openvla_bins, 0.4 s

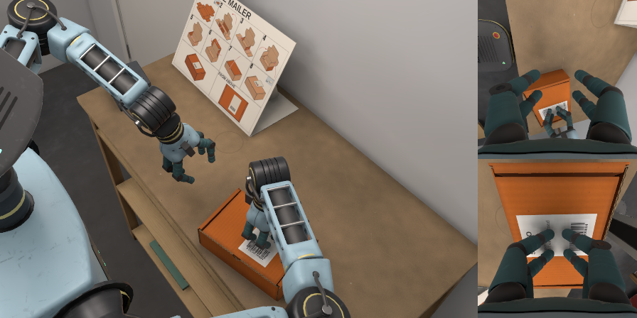R 58 171 1064, 0 63 77, -63 60 -49, 10, tips 18 -12 130, 19 14 131, -19 18 132, -19 -13 131. L -100 12 1083, 30 49 82, 69 -70 17, 49, tips 19 33 131, 19 -33 131, -19 -33 131, -19 33 131. Base. Camera 1018, 0 -64 -77

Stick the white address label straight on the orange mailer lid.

128 128 128 128 128 128 37 129 126 128 128 128 128 128 126 127 128 127 129 128 128 128 128 128 128 113 128 128 128 128 128 128 128 128 128 128 128 128 128 128 128
